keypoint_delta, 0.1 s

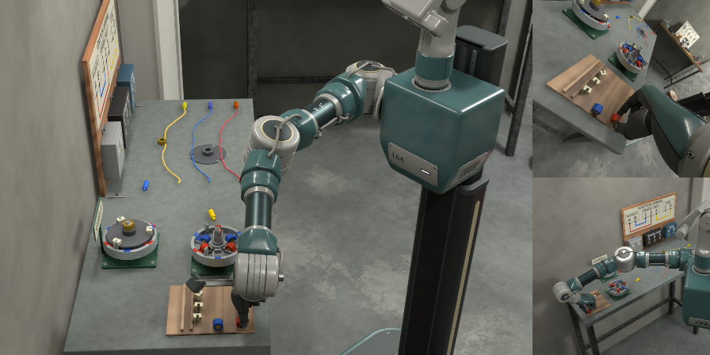R -37 1034 1072, 0 100 0, -11 0 99, 2, tips 15 34 125, 16 59 125, 6 44 72, -10 41 63, -21 39 57. Base. Camera 1063, 0 55 83, 100 -1 0

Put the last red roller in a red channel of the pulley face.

R500498500499501505500501496t502515495i502487495m501500497r500500497l501501498 B500500500
